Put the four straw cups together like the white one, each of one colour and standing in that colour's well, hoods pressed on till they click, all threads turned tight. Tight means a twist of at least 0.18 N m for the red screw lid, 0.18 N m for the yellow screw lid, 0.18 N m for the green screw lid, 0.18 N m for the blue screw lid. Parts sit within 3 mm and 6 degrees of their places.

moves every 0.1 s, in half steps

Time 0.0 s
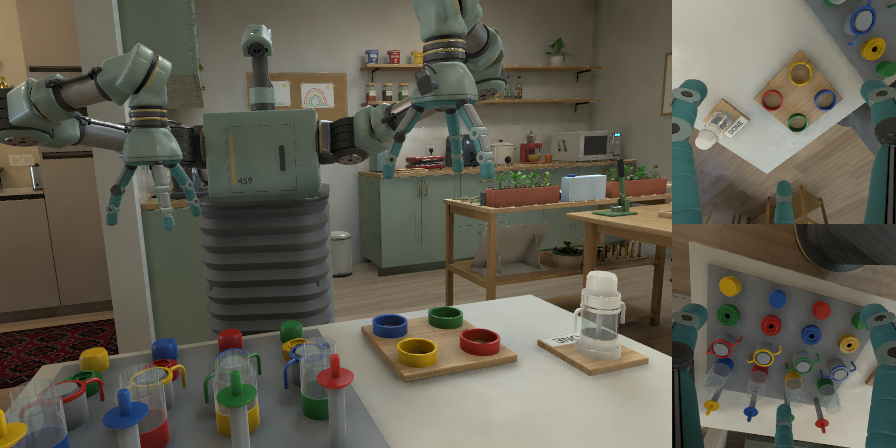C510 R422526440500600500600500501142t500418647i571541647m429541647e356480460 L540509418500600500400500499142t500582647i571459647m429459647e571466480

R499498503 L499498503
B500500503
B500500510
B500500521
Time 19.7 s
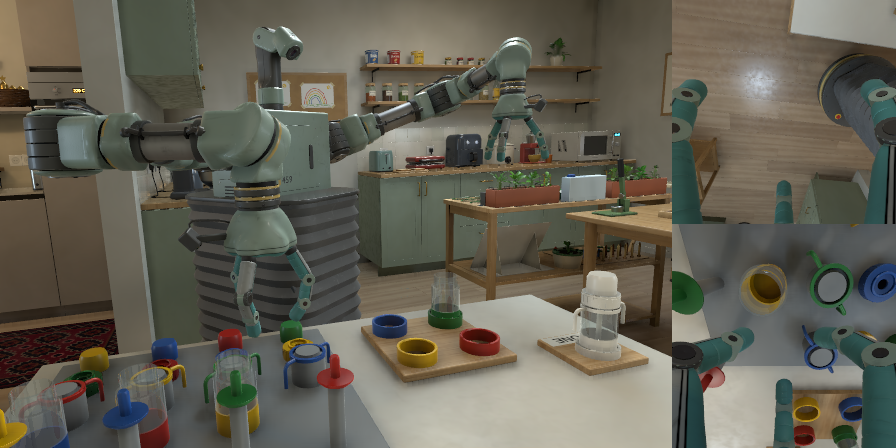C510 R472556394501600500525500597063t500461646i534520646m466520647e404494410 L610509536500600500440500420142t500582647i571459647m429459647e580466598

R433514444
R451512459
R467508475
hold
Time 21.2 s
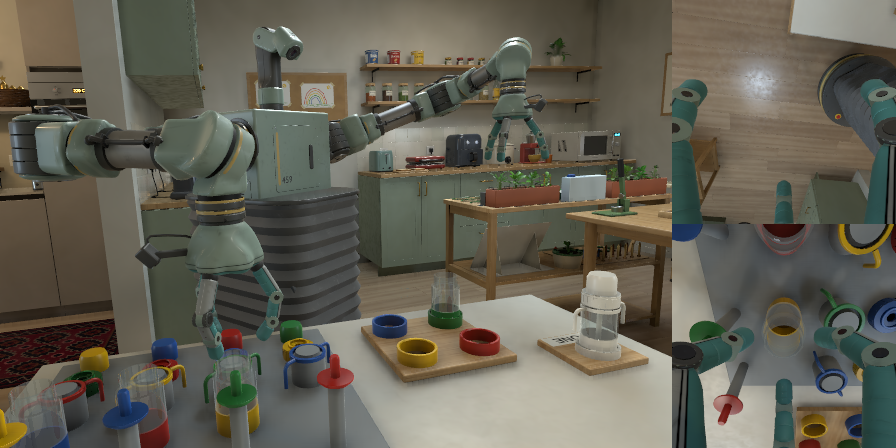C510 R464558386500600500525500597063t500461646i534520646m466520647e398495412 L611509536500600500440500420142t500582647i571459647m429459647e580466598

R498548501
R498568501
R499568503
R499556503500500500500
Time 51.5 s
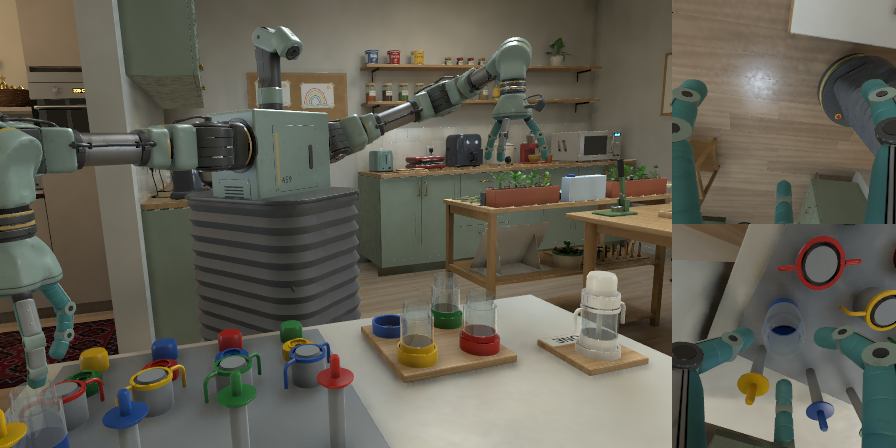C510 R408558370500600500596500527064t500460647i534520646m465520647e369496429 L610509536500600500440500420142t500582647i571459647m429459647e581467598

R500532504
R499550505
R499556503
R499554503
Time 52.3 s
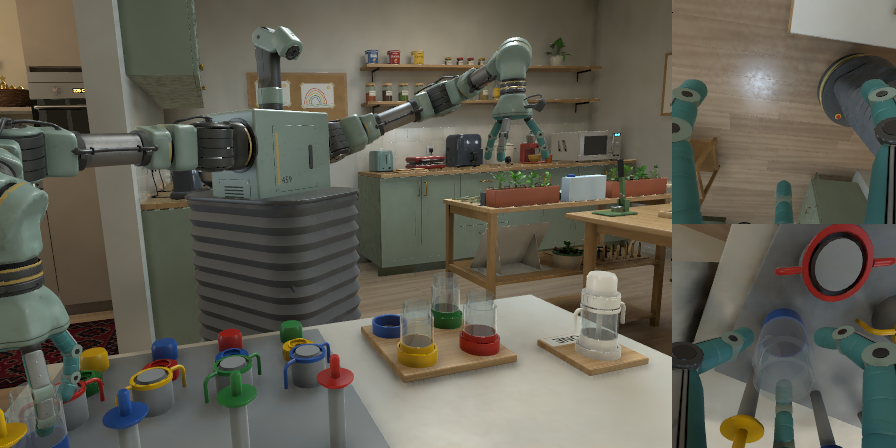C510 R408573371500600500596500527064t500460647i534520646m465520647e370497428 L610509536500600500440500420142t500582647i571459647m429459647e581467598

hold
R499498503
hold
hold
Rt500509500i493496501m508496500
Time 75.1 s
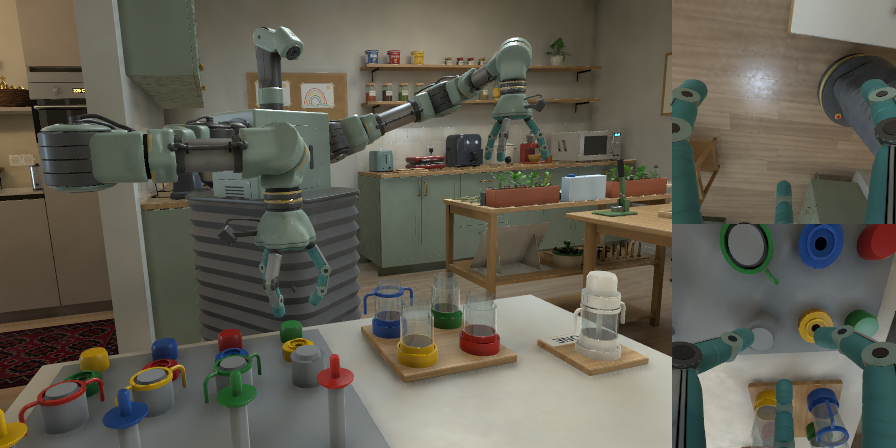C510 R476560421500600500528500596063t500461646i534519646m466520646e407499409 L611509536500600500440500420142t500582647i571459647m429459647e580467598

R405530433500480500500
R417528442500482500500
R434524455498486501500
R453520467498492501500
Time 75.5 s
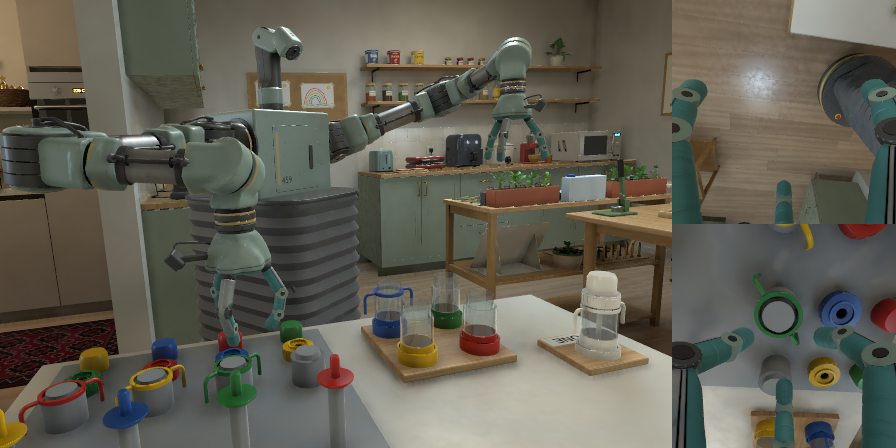C510 R461566410500600500517500598063t500461646i534519646m466520646e391499415 L610509536500600500440500420142t500582647i571459647m429459647e580467598

R473512481
R486506492
hold
R499498503500500500500
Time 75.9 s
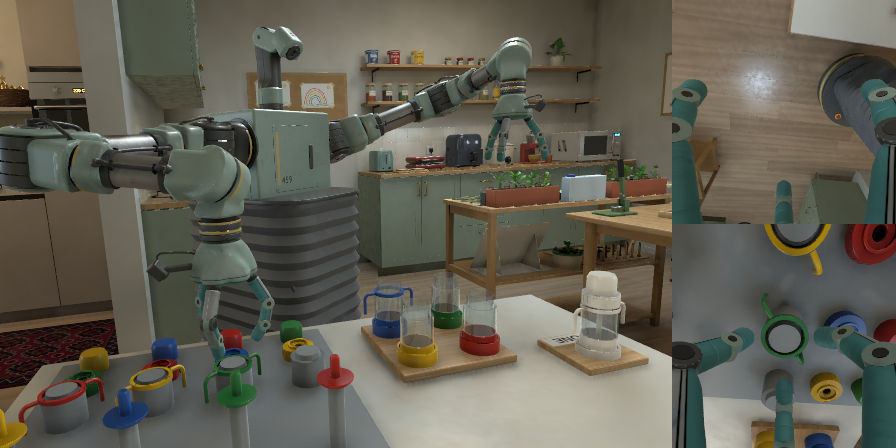C510 R457568407500600500516500599063t500461646i534519646m466520646e388499416 L611509536500600500440500420142t500582647i571459647m429459647e580467598

R499496503
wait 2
R499506503
R501522502
R499536503
R499542503
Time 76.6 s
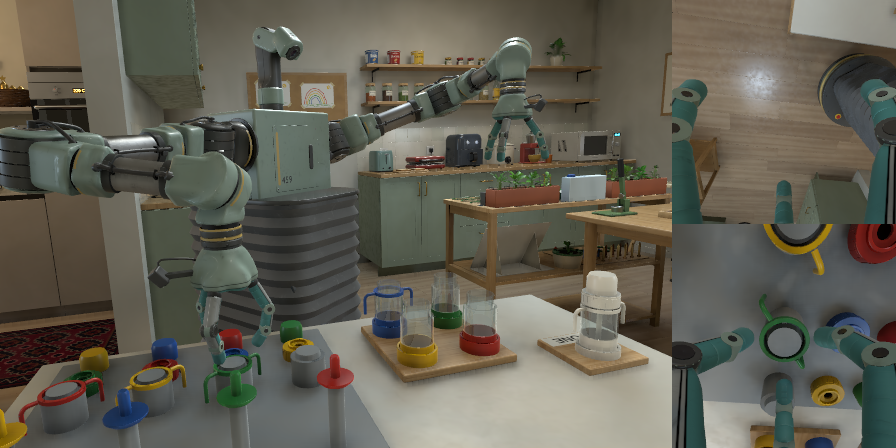C510 R458571407500600500516500599063t500461646i534519646m466520646e389500416 L610509536500600500440500420142t500582647i571459647m429459647e580467598

R499538503
R499530503
R499516503
R499506503
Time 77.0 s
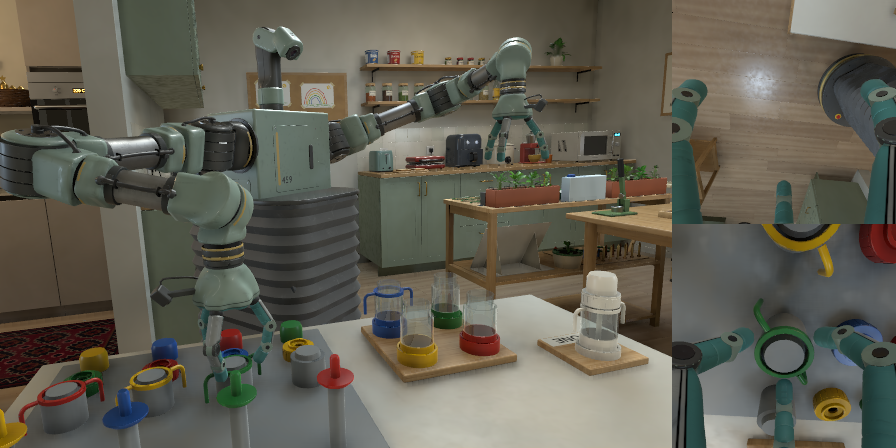C510 R458578407500600500516500599063t500461646i534519646m466520646e390501415 L611509536500600500440500420142t500582647i571459647m429459647e580467598

hold
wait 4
R501496502
hold
hold
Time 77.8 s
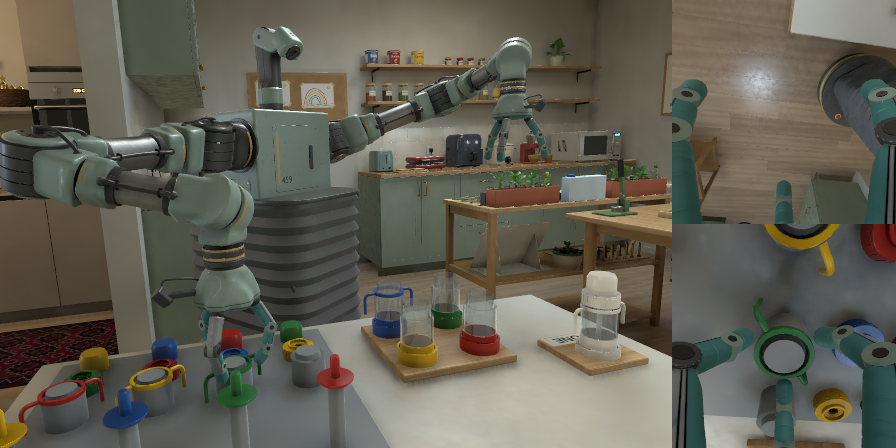C510 R458578407500600500516500599063t500461646i534519646m466520646e390501415 L611509536500600500440500420142t500582647i571459647m429459647e580467598

hold
Rt500504500i496498500m504497500
Rm503498500
Ri495497499m505497499
Rt500503500i497499500m503498500
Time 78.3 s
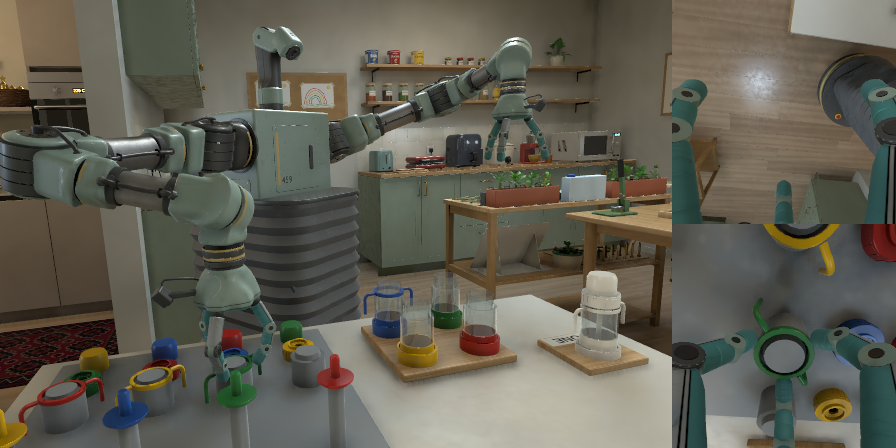C510 R458578407500600500516500599056t500464646i531518646m469518646e390501415 L611509536500600500440500420142t500582647i571459647m429459647e580467598

Rt500501500i498499500m501499500
Rt500505499i493496498m506496498
Rt500509498i488493496m512493496
Rt500511497i486492495m514492495
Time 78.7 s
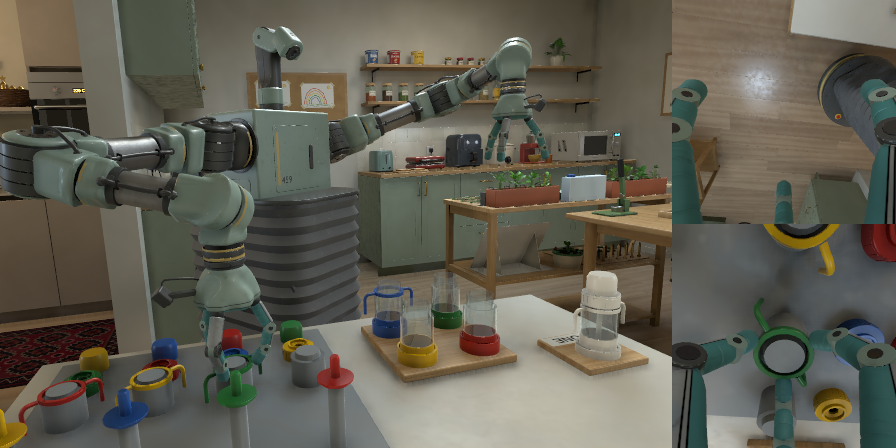C510 R458578407500600500516500599053t500465646i530517646m470517646e390501415 L611509536500600500440500420142t500582647i571459647m429459647e580467598

Ri487492496m514493496
hold
hold
R499478503
R503456505
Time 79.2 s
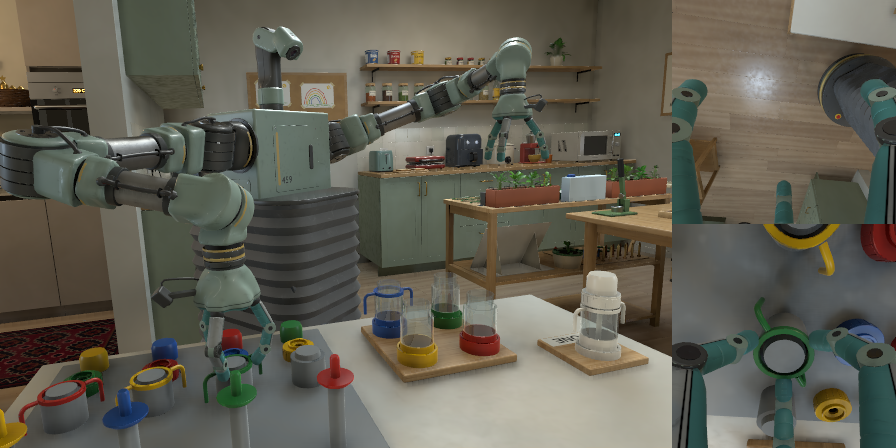C510 R458577407500600500516500599053t500465646i530517646m470517646e390501415 L611509536500600500440500420142t500582647i571459647m429459647e580467598

R514432513499502498500
R529422522499506498500
R555418535496510498500
R574422547496514498500e570486469
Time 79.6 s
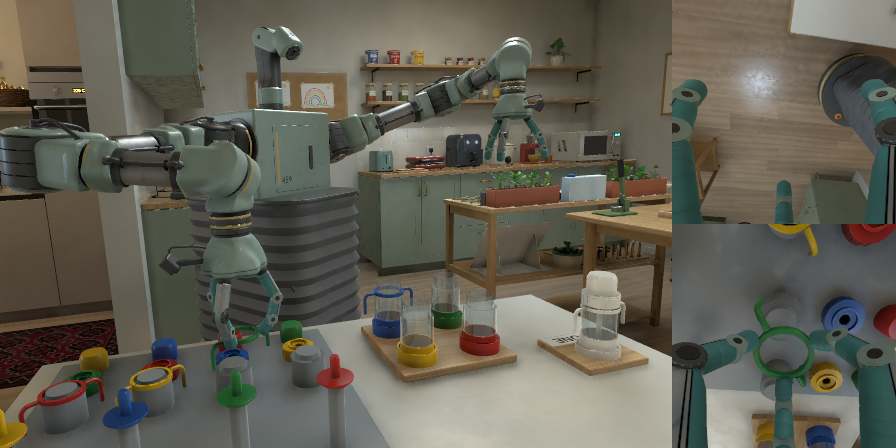C510 R462565410501600499519501598053t500465646i530517646m470517646e392499414 L610509536500600500440500420142t500582647i571459647m429459647e580467598

R592430558496516498500
R597438564496518498500
R603448565495518496500
R604456567495518496500
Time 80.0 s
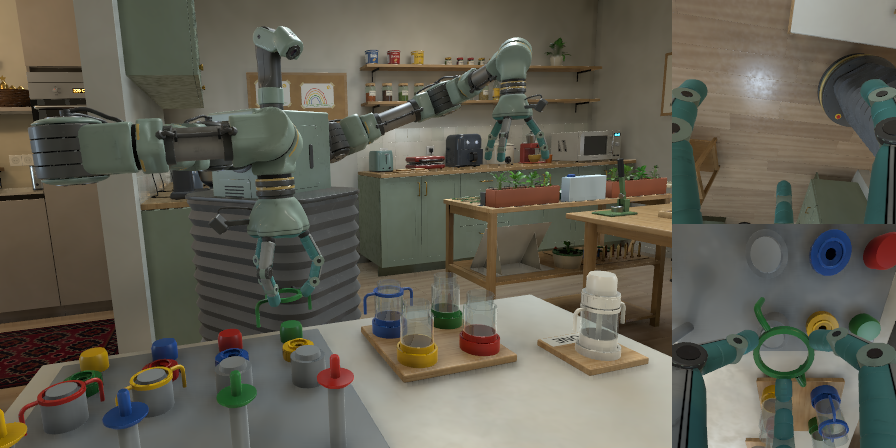C510 R479554420502600496529503596053t500465646i530517646m470517646e409497408 L611509536500600500440500420142t500582647i571459647m429459647e581467598

R605462568495516496500
R606466570496516498500
R608470569495516496500e643486500
R609474568495516496500e645488510
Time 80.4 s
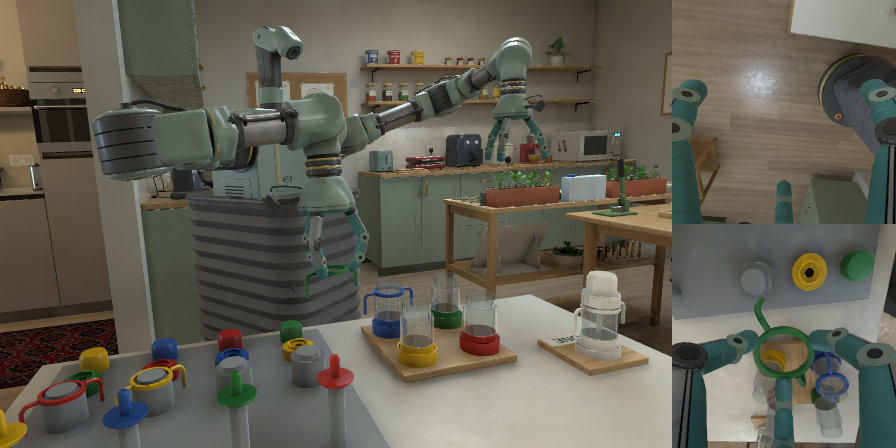C510 R499548432504600493539505592053t500465646i530517646m470517646e433495406 L611509536500600500440500420142t500582647i571459647m429459647e580467598

R609480568495516496500e641486519
R609486571496516498500
R609488571495518496500
R609494571495518496500
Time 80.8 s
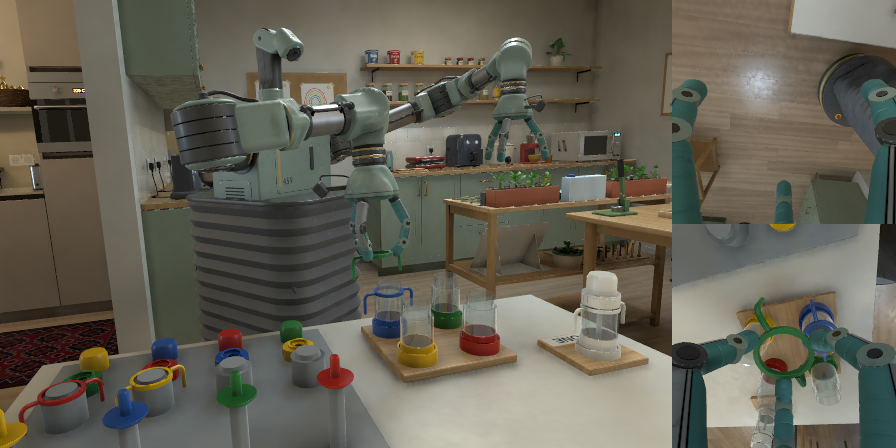C510 R518545444504599490548507587053t500465646i530517646m470517646e458493410 L611509536500600500440500420142t500582647i571459647m429459647e580467598

R608502569495518496500
R608508569495516496500
R604520567495516496500
R597530564495516496500
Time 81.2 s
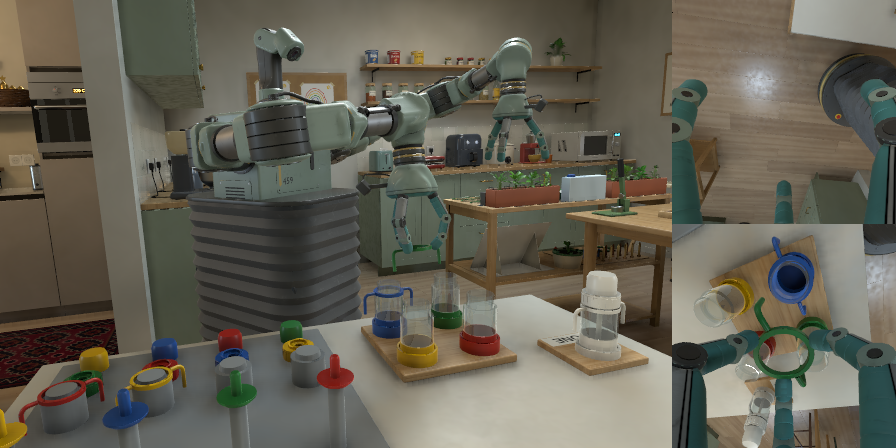C510 R538546456505599486557509582053t500465646i530517646m470517646e480493421 L611509536500600500440500420142t500582647i571459647m429459647e580467598

R580544550496514498500
R562548538496510498500
R534548522
R516540511499504498500
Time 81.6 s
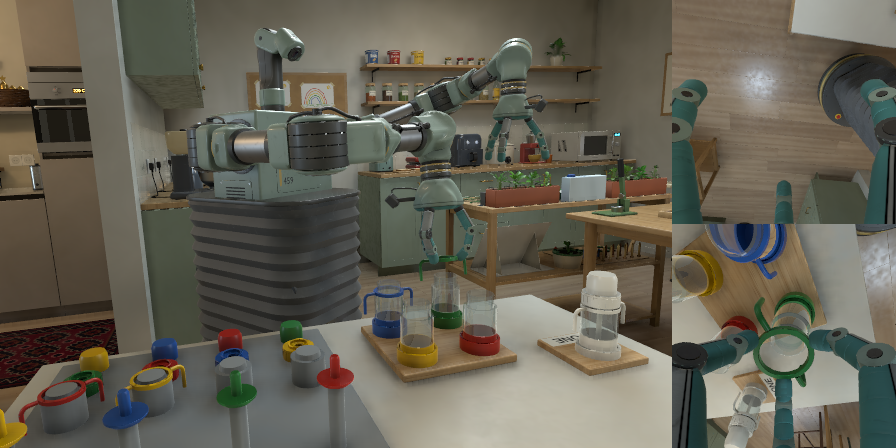C510 R550554464504599484563510577053t500465646i530517646m470517646e493499430 L611509537500600500440500420142t500582647i571459647m429459647e580467598

R502524503
hold
hold
hold
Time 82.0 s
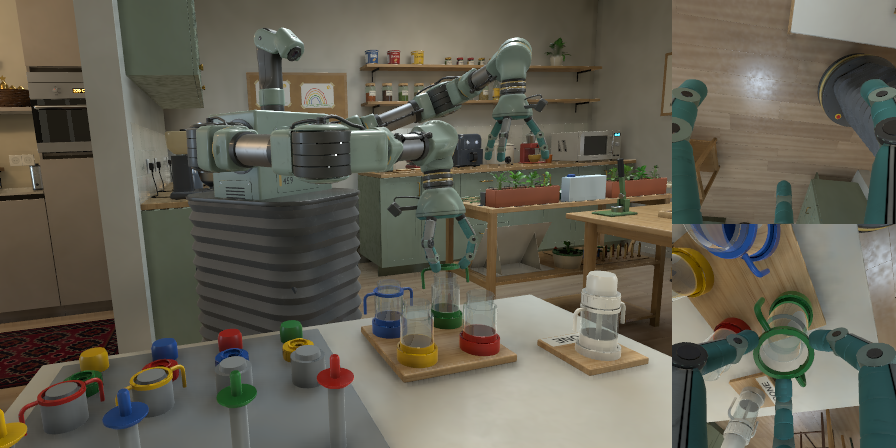C510 R552558464504599483564510576053t500465646i530517646m470517646e493501431 L611509536500600500440500420142t500582647i571459647m429459647e580467598

hold
Ri488492496m513494496
hold
R496498498
hold
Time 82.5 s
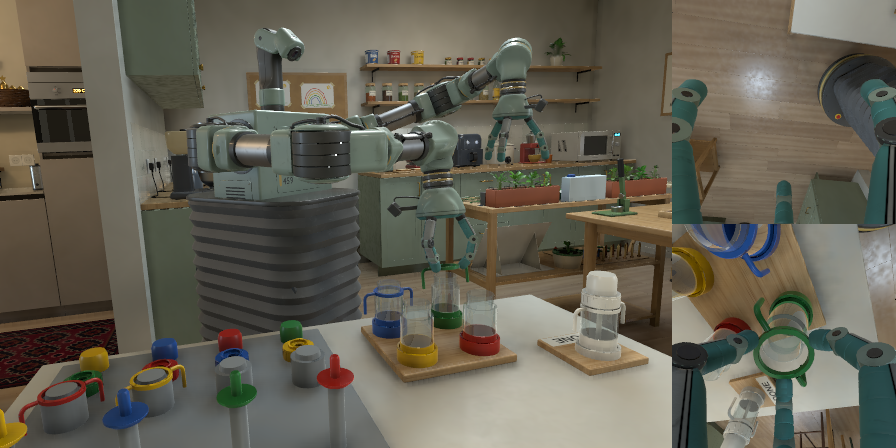C510 R551558464504599483564510576053t500465646i530516646m471517646e493501431 L611509537500600500440500420142t500582647i571459647m429459647e580467598

hold
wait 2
R496500500500498500500
R496504500
R496508500500496500500
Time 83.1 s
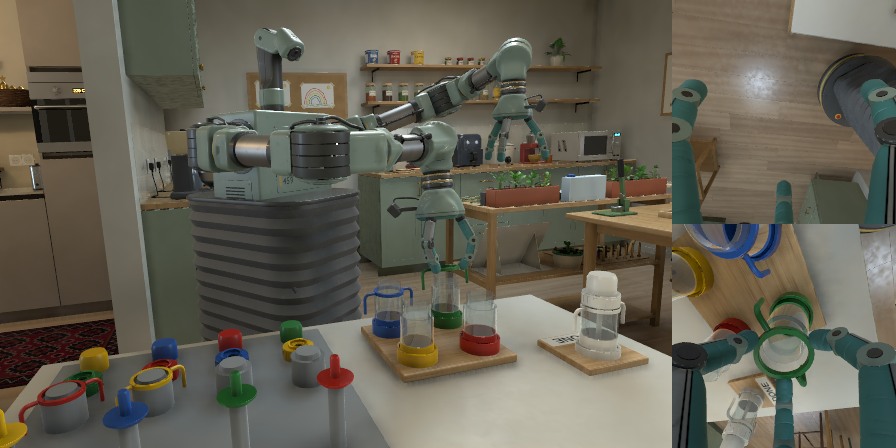C510 R551559464505599483563510577053t500465646i530516646m471517646e493501431 L611509537500600500440500420142t500582647i571459647m429459647e580467598

R497508499
R497508499500496500500
R496508498m512493497
R498506497
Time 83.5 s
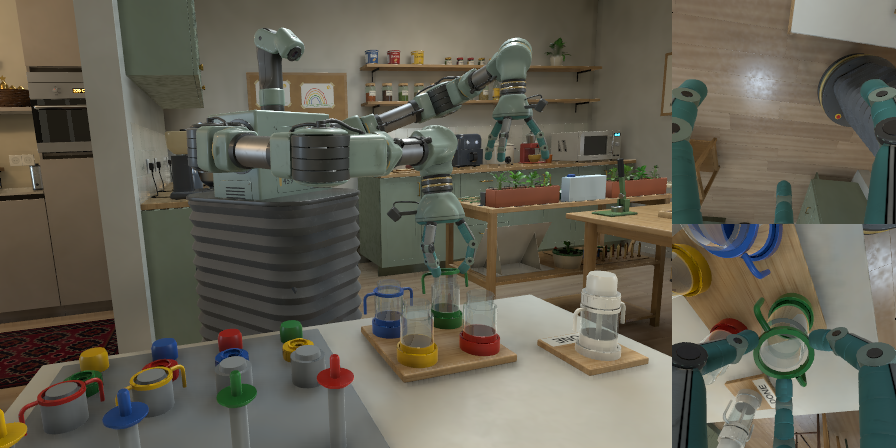C510 R551561464505599483561510578053t500465646i530516646m470517646e493503431 L611509537500600500440500420142t500582647i571459647m429459647e580467598

R499502494
R499498494
R499498494
R499500494508498502500
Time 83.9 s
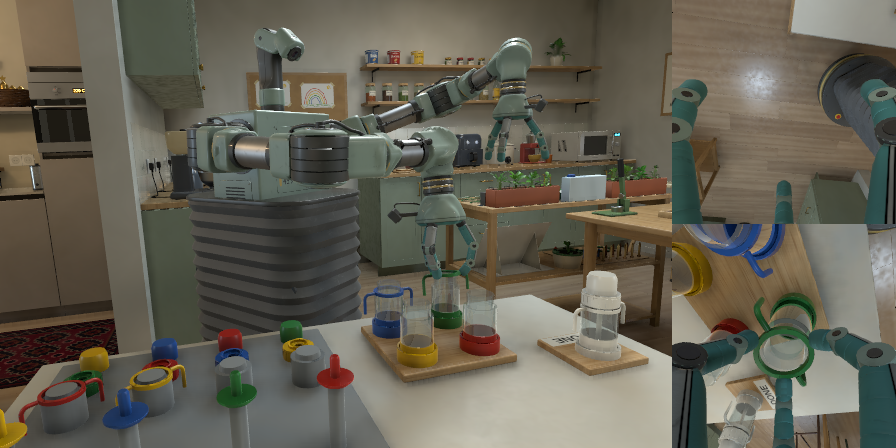C510 R552561463505599484561510578053t500465646i530516646m470517646e492503431 L611509536500600500440500420142t500582647i571459647m429459647e580467598

R499502494517498506500
R499504494525500506500
R498506497524500505500
R497510499515500503500
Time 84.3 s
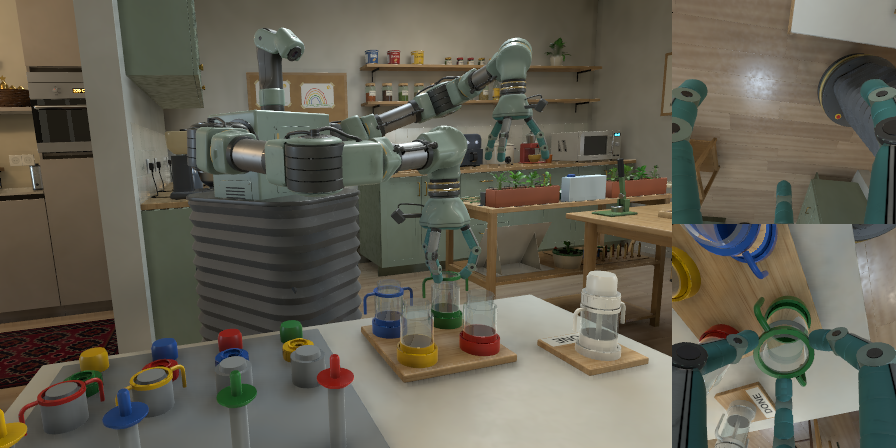C510 R552563463501600497561502579053t500465646i530516646m470517646e490506429 L611509536500600500440500420142t500582647i571459647m429459647e580467598

R496510500508500502500
R496510500
R497510499
R498510501
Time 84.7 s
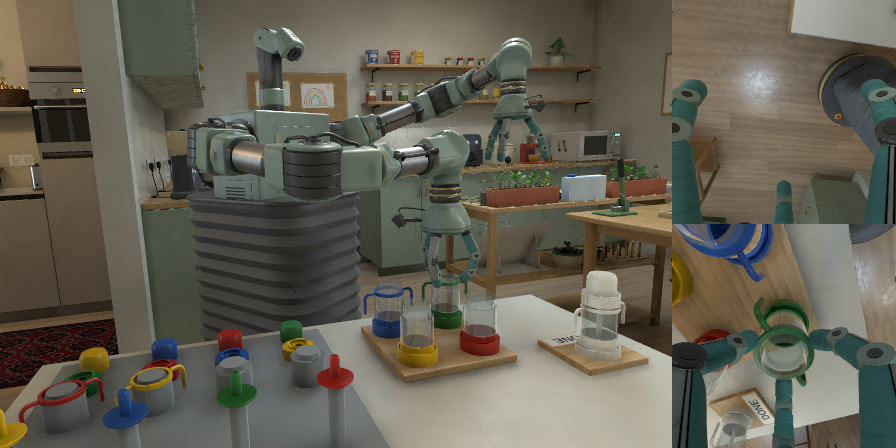C510 R552565463500600499561501579053t500465646i530516646m470517646e490508429 L611509537500600500440500420142t500582647i571459647m429459647e580467598

R498510501
R498510501502500499500
R497510499
hold
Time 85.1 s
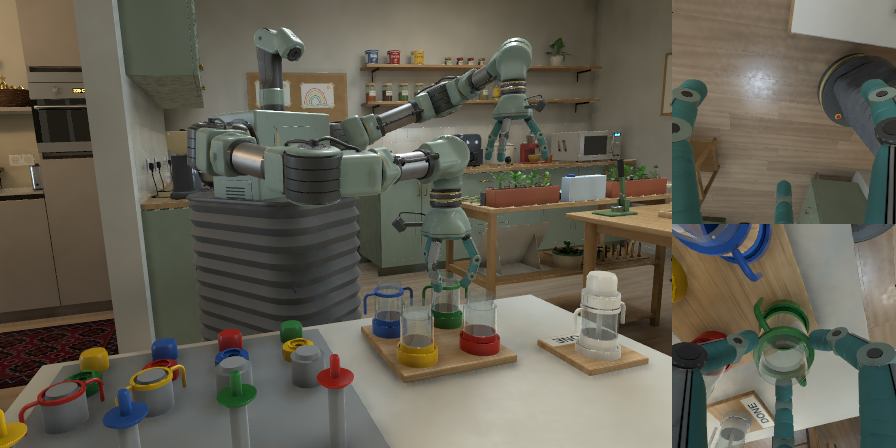C510 R552567463501600500561500579053t500466646i530517646m470517646e490510429 L611509537500600500440500420142t500582647i571459647m429459647e580467598

R496504500
R497498499
hold
hold
R496498500
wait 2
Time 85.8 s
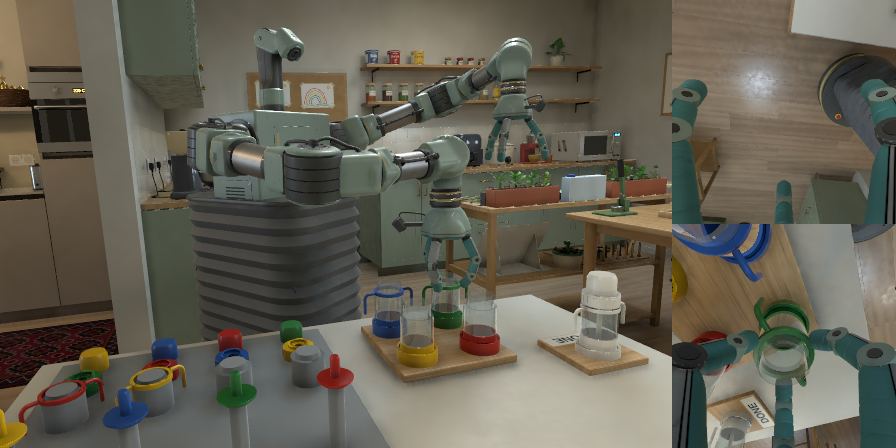C510 R552567463500600500561500579053t500466646i530517646m470517646e490510429 L611509536500600500440500420142t500582647i571459647m429459647e580467598

Rt500505499i494497499m506496499
Rt500499500i499500500m501500500
Rt500498500i501500500m499501500
Rt500498500i502501500m498501500
Rt500497500i503501500m498501500
Rt500498500
Rm498501500
Rt500499500i501501500m498501500
hold
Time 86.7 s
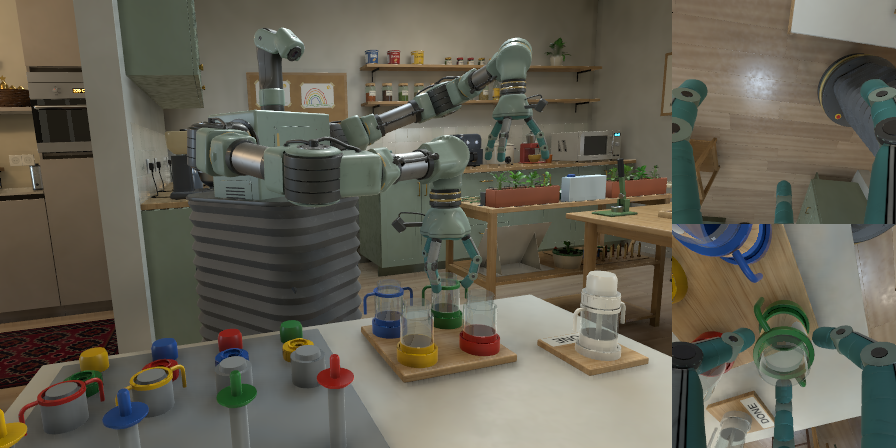C510 R552567463500600500561500579062t500461646i534519646m466519647e489510429 L611509537500600500440500420142t500582647i571459647m429459647e580467598

R497496499i501501500m499501500
R497486499
R497470499
R493454500
R485448495
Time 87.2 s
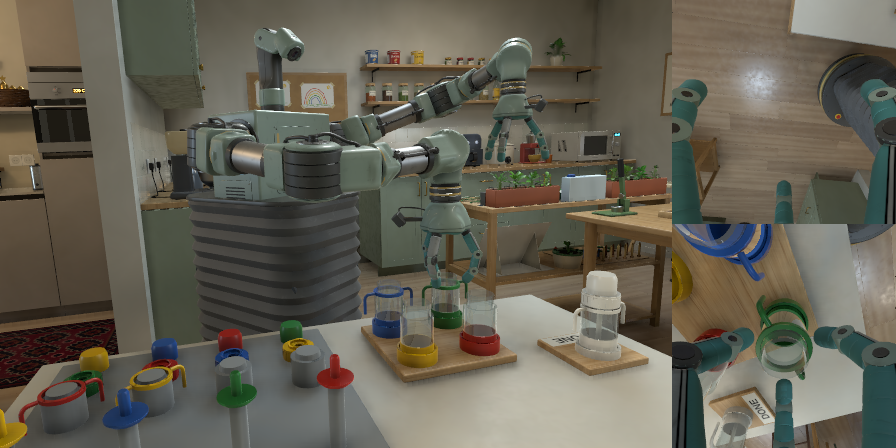C510 R552563463500600500561500579063t500461646i535519646m466520647e490507429 L611509536500600500440500420142t500582647i571459647m429459647e580467598

R466452485500498500500
R441460470500494500500
R416472456500490500500
R396482445501488502500
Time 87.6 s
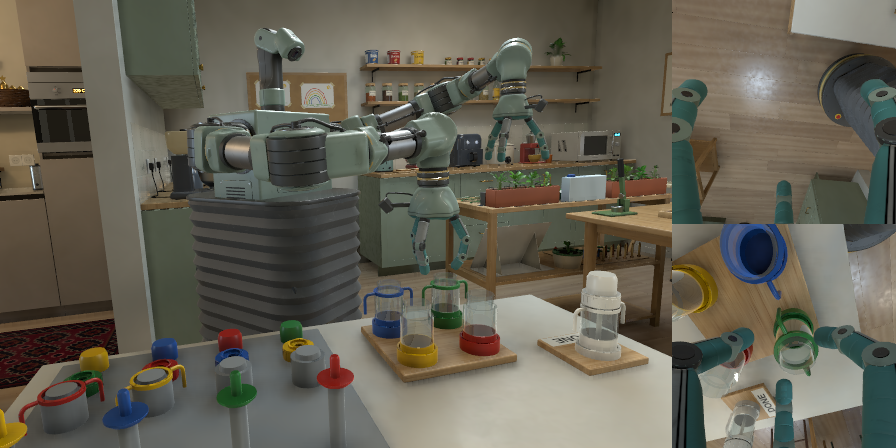C510 R543556459501600499559500581063t500461646i535519646m466520647e482503422 L611509537500600500440500420142t500582647i571459647m429459647e580467598

R385490442501486502500
R381494440501486502500
R381498440500486500500
R381500440500486500500
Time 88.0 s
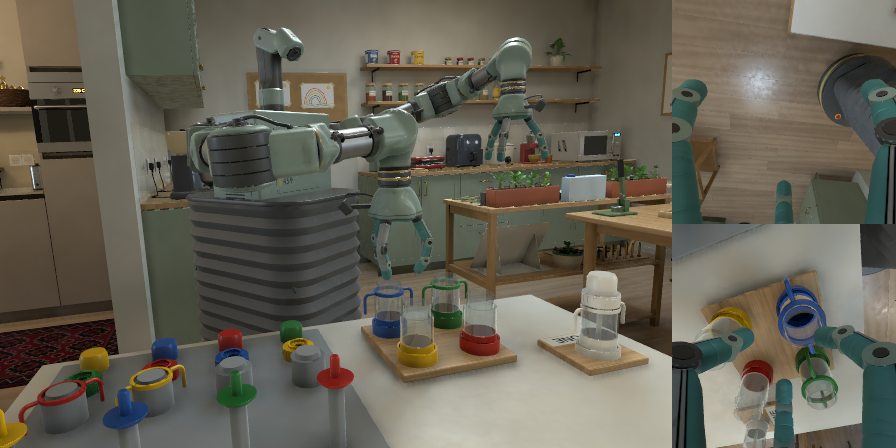C510 R523555448501600500551500586063t500461646i535519646m466520647e463502412 L611509536500600500440500420142t500582647i571459647m429459647e580467598

R381504440500486500500
R381504440499486503500
R381506440499486503500
R381508440501486502500
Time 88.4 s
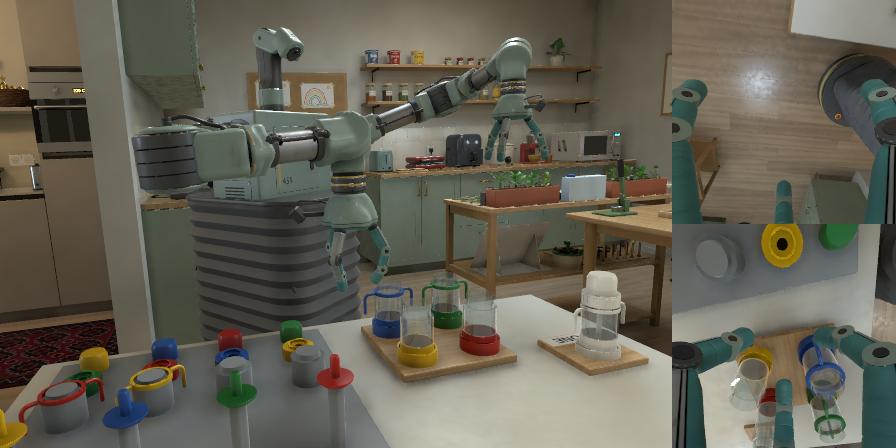C510 R502556437500600500544500590063t500461646i535519646m466520647e439501406 L611509536500600500440500420142t500582647i571459647m429459647e580467598

R382510441500486500500
R382510441500486500500
R382510441498486501500
R382512441500486500500
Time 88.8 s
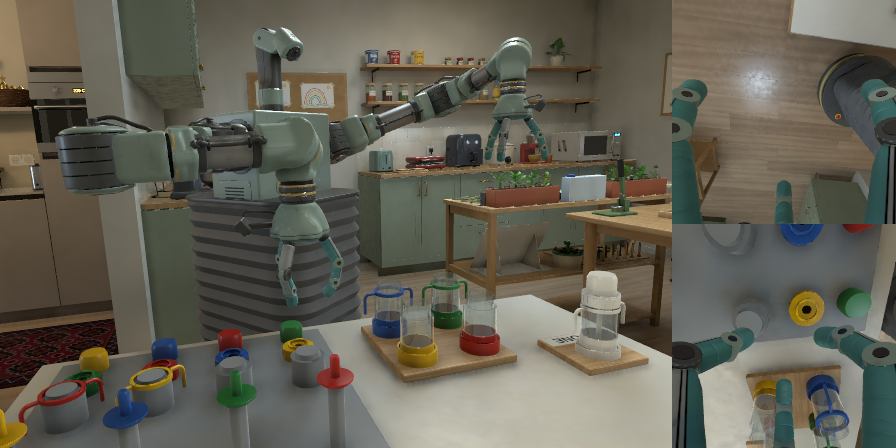C510 R482558426501600500536500593063t500461646i535519646m466520647e413500408 L611509536500600500440500420142t500582647i571459647m429459647e580467598

R382514441501486502500
R384514440501486502500
R384514440498486501500
R384516440498486501500
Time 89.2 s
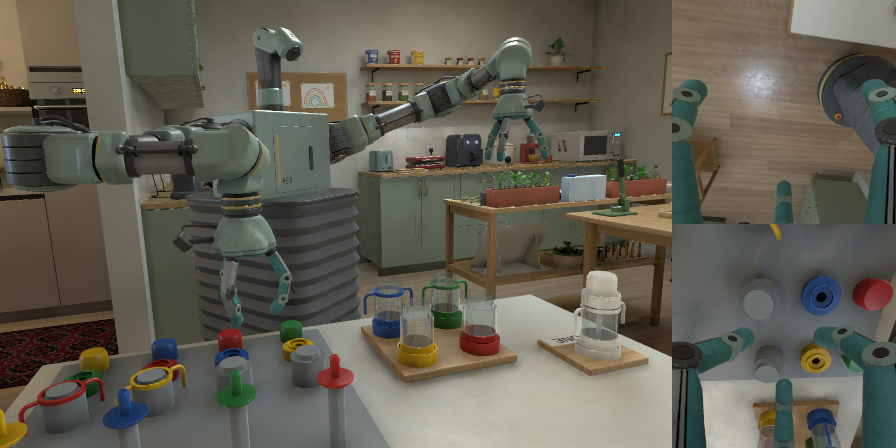C510 R461561416500600500527500596063t500461646i535519646m466520647e390499415 L610509536500600500440500420142t500582647i571459647m429459647e580467598

R385518442498486501500
R388518443500486500500
R395518448500486500500
R408518454500488500500
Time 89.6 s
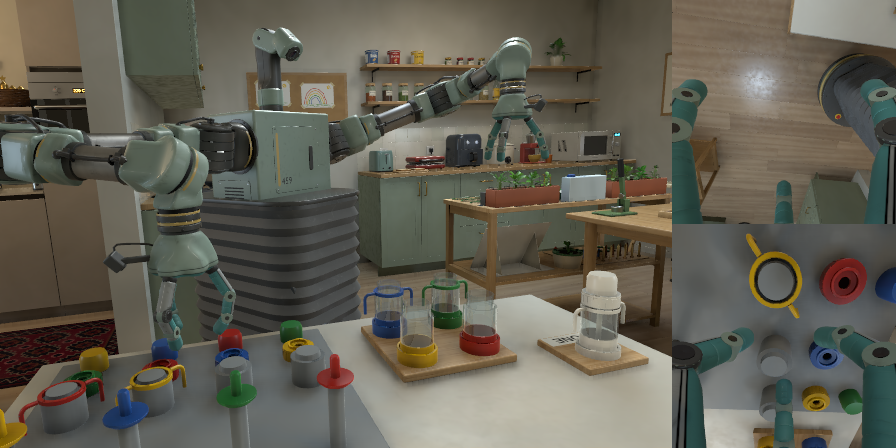C510 R441565405500600500519500598063t500461646i535519646m466520647e374496425 L610509536500600500440500420142t500582647i571459647m429459647e580467598

R429516465498492501500
R446512476e474500520
R466508485
hold
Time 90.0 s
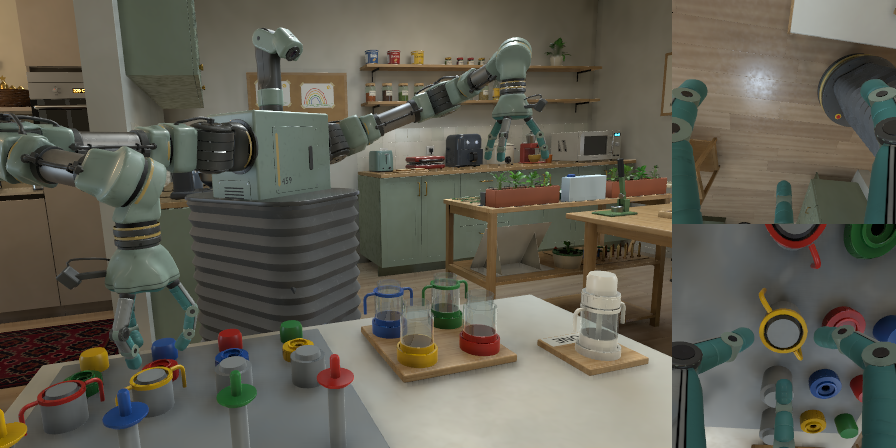C510 R430568400500600500516500599063t500461646i535519646m466520647e368495430 L610509536500600500440500420142t500582647i571459647m429459647e580467598

hold
hold
hold
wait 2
R503496505
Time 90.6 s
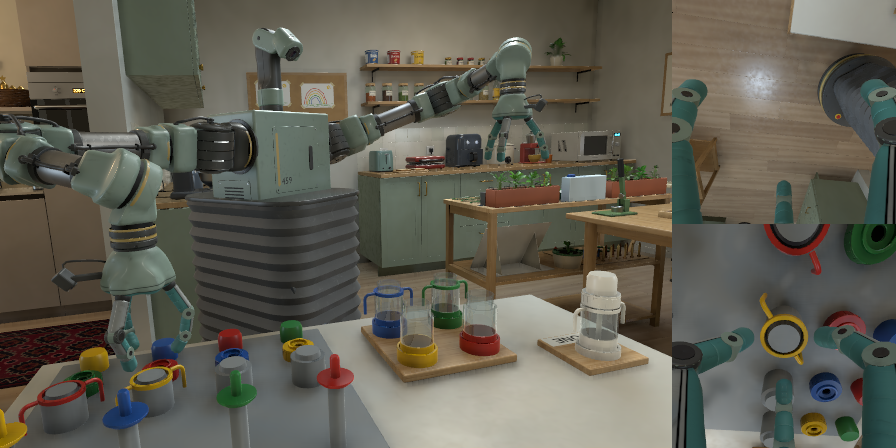C510 R429568399500600500516500599063t500461646i535519646m466520647e367495431 L610509536500600500440500420142t500582647i571459647m429459647e580467598

hold
hold
hold
R498514501
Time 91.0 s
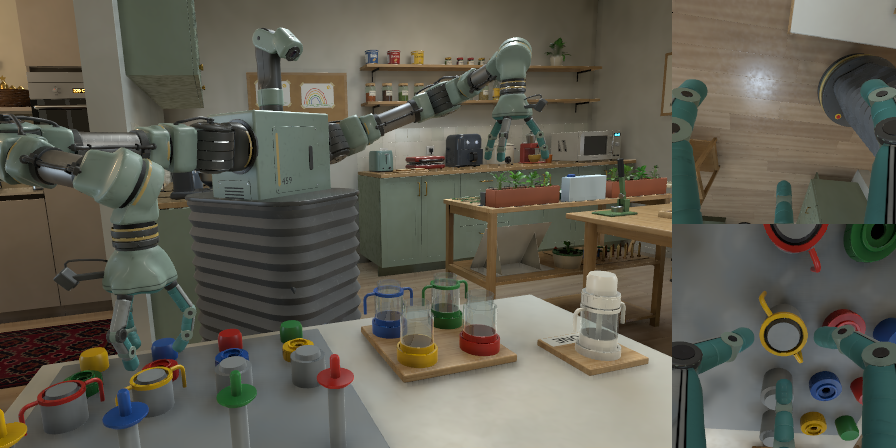C510 R430568400500600500516500599063t500461646i535519646m466520647e368495430 L610509536500600500440500420142t500582647i571459647m429459647e580467598

R498530501
R498542501
R499540503
R501534502
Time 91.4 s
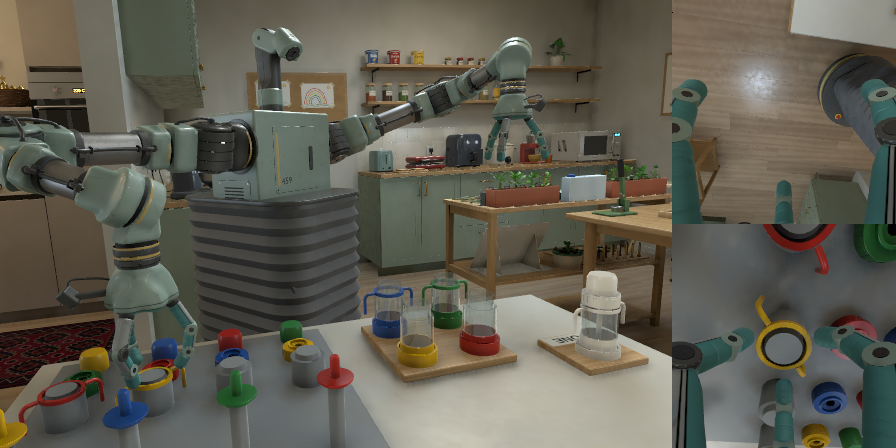C510 R430575400500600500516500599063t500461646i535519646m466520647e369496429 L610509536500600500440500420142t500582647i571459647m429459647e580467598

R499524503
R499512503
hold
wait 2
Rt500508500i493497500m507496500
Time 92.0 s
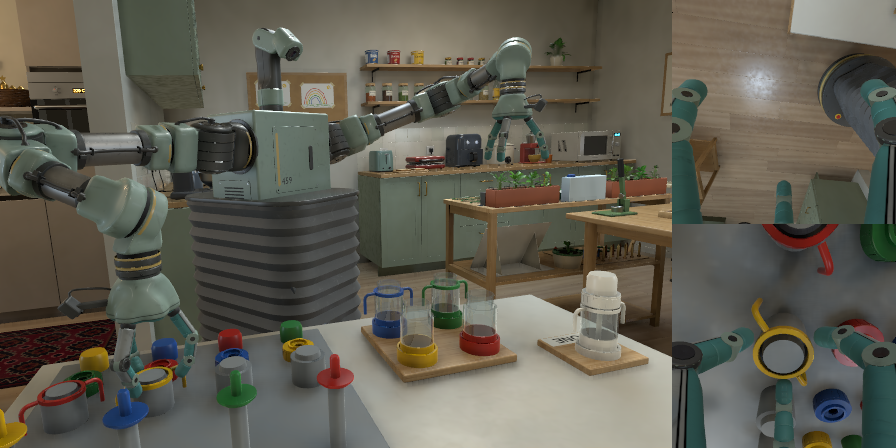C510 R430578400500600500516500599063t500461646i535519646m466520647e370496429 L610509536500600500440500420142t500582647i571459647m429459647e580467598

Rt500501500i497499500m503498499
Rt500505499i493496499m508495498
Rt500502499i497498499m503498499
R498498501t500507499i492496498m508496498
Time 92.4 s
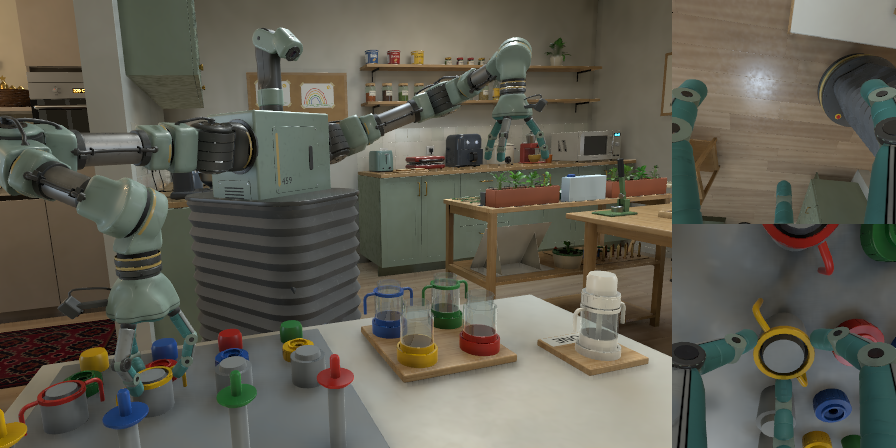C510 R430578400500600500516500599055t500464646i531517646m470517646e370496429 L610509536500600500440500420142t500582647i571459647m429459647e580467598

Rt500511498i487493496m513493496
Ri486492496m514492496
hold
Rm514493496
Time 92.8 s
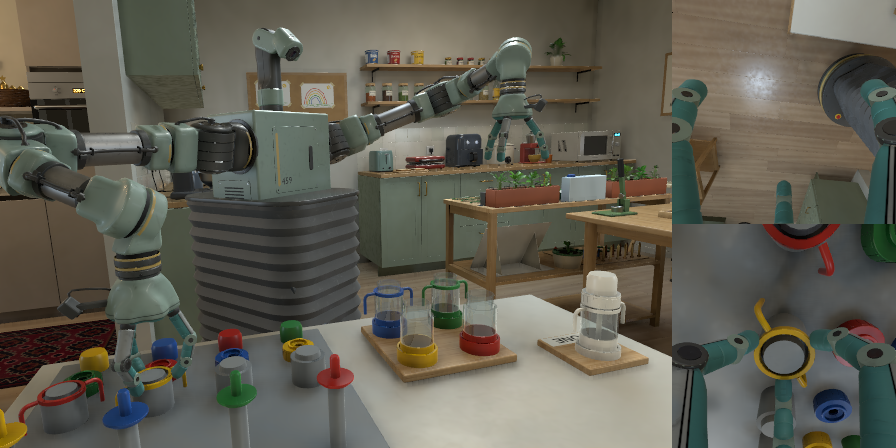C510 R430578400500600500516500599053t500466646i530517646m470516646e370496429 L610509536500600500440500420142t500582647i571459647m429459647e580467598

Rt500510497
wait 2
R501476502
R505454504
R521428508499504498500
